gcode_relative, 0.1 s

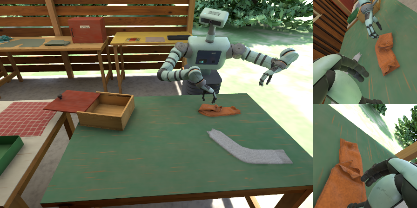R 580 -63 72, 4 7 -100, 42 90 8, 44, tips 13 11 104, 18 68 105, 3 68 105. L 539 273 183, 4 -8 -100, -47 88 -9, 46, tips 13 -10 104, 18 -68 105, 3 -69 105. Base. Camera 1553 -353 670, -84 -4 -55, -5 100 0

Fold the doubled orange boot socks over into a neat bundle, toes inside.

T1 G91 G1 X-1.0 Y-7.2 Z-0.9 A2.1 B-1.4 C-0.1 S44.6
T2 G91 G1 X0.0 Y0.0 Z0.0 A0.0 B0.0 C0.0 S45.9
